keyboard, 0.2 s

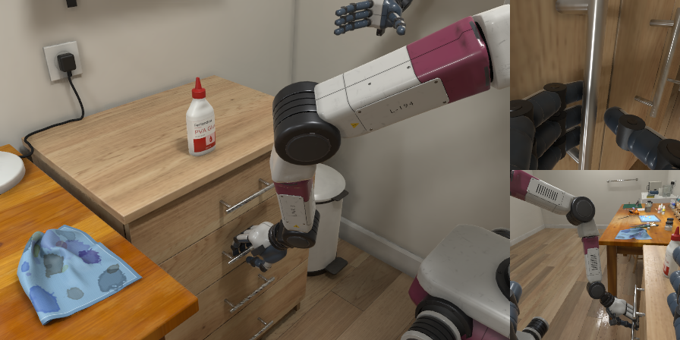R 270 270 1101, -48 9 -87, -88 -1 48, 126, tips 0 -75 145, 23 74 147, 0 74 147, -23 74 147. L -18 761 861, -49 73 47, 53 68 -50, 14, tips 0 17 145, 23 -14 147, 0 -14 147, -23 -14 147. Camera 800, 0 52 86, 100 0 0

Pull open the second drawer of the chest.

L> d1 f1 s1 x8 thumb 0 -2 0 index 0 3 0 middle 0 3 0 ring 0 3 0
